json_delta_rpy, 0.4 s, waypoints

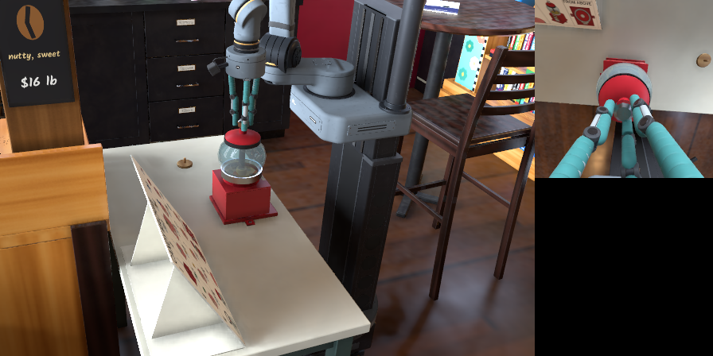R 360 97 273, 0 0 -100, 73 -68 0, 30. Camera 845 1410 920, -34 -79 -50, -93 36 6

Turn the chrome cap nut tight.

{"arm": {"position": {"x": 0.8, "y": 0.5, "z": 2.0}, "rotation": {"roll": -0.1, "pitch": 0.0, "yaw": -18.1}, "grip": 0.16}}
